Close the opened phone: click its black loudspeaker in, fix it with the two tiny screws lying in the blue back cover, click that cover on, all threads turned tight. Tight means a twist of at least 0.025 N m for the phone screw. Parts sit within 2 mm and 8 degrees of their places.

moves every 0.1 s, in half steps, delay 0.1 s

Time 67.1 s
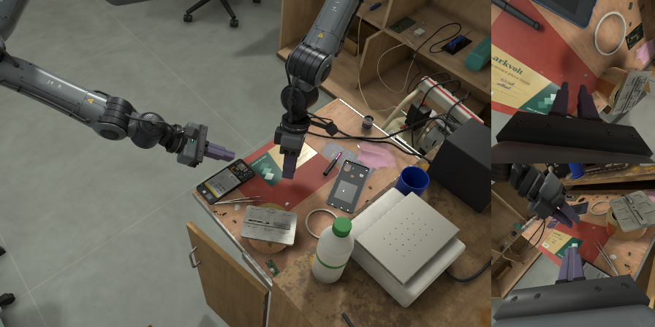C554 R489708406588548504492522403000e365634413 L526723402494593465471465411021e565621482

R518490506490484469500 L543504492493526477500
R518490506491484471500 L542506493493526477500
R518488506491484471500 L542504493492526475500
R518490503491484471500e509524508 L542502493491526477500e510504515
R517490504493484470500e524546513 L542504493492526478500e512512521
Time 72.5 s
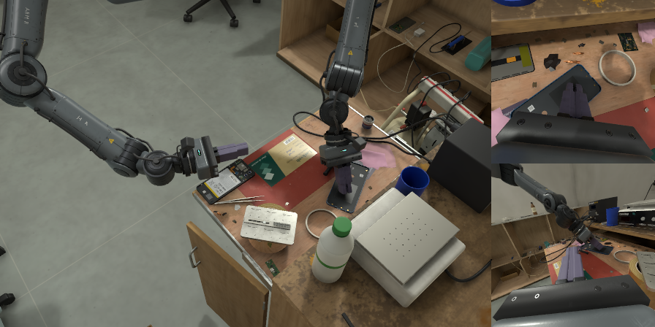C554 R498703408596500527527500404000e375655419 L562734396518577438404500473004e571631494

hold
hold
hold
L500500500500500500497
hold
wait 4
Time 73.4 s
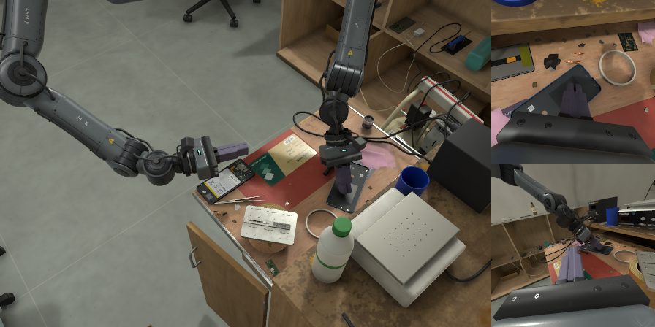C554 R498703408596500527527500404000e375655419 L562734396518577438404500473001e571631494

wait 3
L500502500
hold
hold
L500488500
L500474503
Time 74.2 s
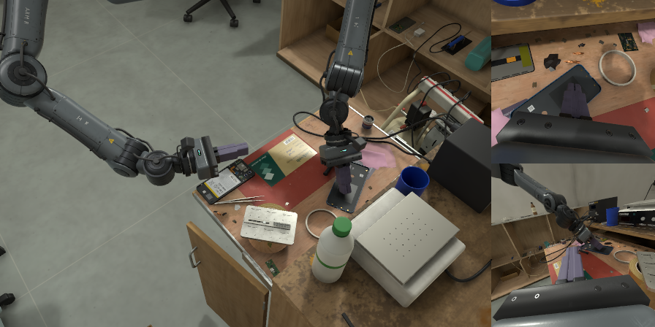C554 R498703408596500527527500404000e375655419 L562734396518577438404500473000e571632494

L498464513
L493462522498500501500
L486464530498500504500
L480468532498500510500
L474472522494500521500
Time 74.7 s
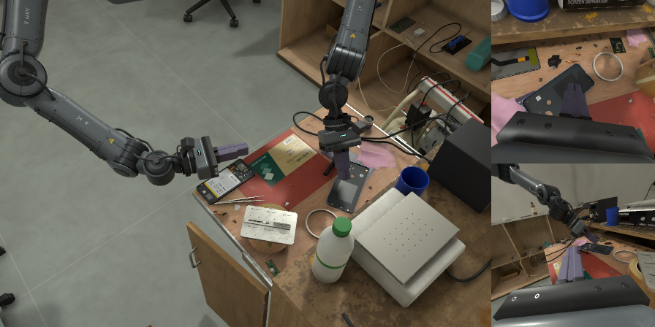C554 R498703408596500527527500404000e375655419 L560724401516576437404498473000e575627501

L468478512492500531500
L464480507492500533500
L464480507490502535500
L465480506490502535500
L465480506490500535500
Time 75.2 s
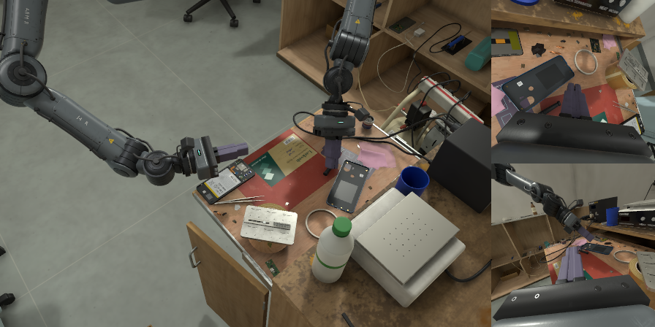C554 R498703408596500527527500404000e375655419 L551718405494573432409468474000e578627512

L464480504490500535500
L465482506490500535500e503502519
L465480506489500536500
L464478507490500535500
L464480507490500535500
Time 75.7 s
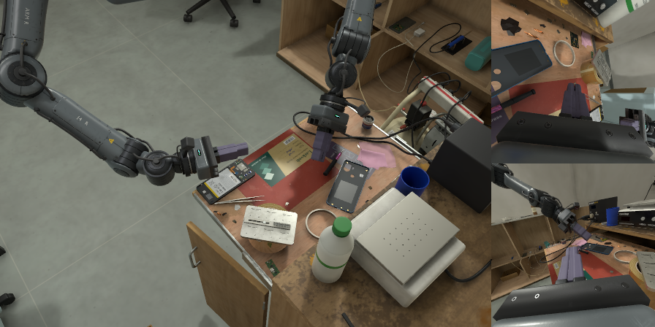C554 R498703408596500527527500404000e375655419 L541712406471560425425437478000e579628518

L465482506489500533500
R502500499 L468484506489500533500
R506500500 L468484506490502535500
R514500504 L468484506490502535500
R522500507 L468484506489500536500
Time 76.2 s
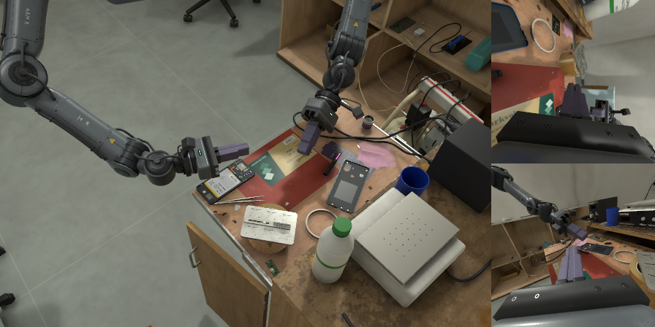C554 R499703409596500527527500404000e375656419 L532707408454540421450415485000e579632522

R525500508 L467484507489500536500
R524500506 L467484507490500535500
R524500506 L468484506490500535500
R525502508 L470484507489500533500e493524482
R525500508 L470484507489500533500
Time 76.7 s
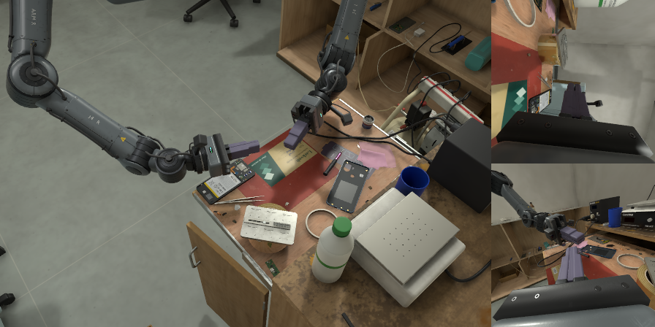C554 R506703410596500527527500404000e380657419 L523703410445515418482402494000e577638520

R524500506 L473484505490500532500
R524500506 L483492504494500521500
R524500506
R517498504
hold
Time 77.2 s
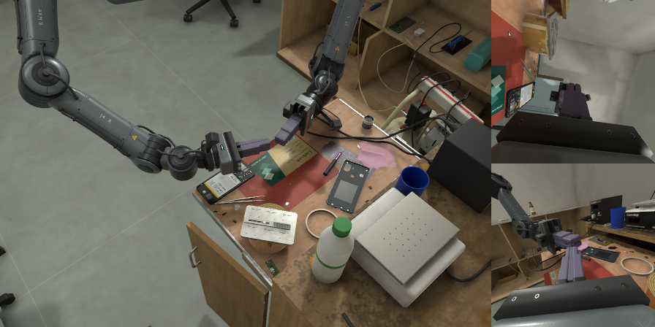C554 R512703412596500527527500404000e386658420 L518700411443500418500400500000e575644517

hold
hold
hold
R500500500
hold
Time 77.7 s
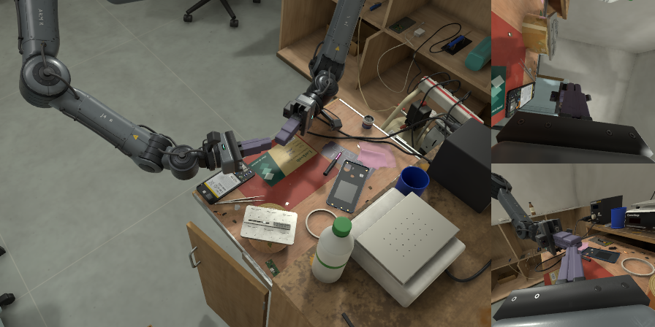C554 R513703412596500527527500404000e387658421 L518700411443500418500400500000e575644517

hold
R504502502
R507502502
R508502504
R507502502
R507500502
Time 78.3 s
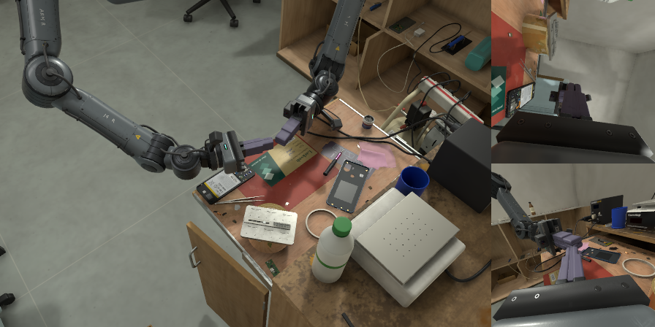C554 R514703413596500527527500404000e388659421 L518700411443500418500400500000e575644517

hold
R504500502
R504500502
hold
hold
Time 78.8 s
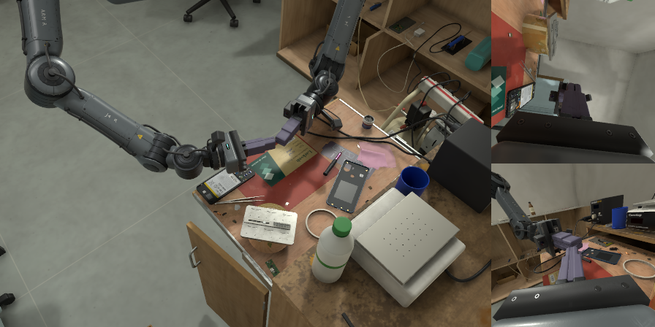C554 R515703413596500527527500404000e389659421 L518700411443500418500400500000e575644517

hold
hold
R503500500
hold
hold
R497500500
R494500500500500500510
R494500500500500500509
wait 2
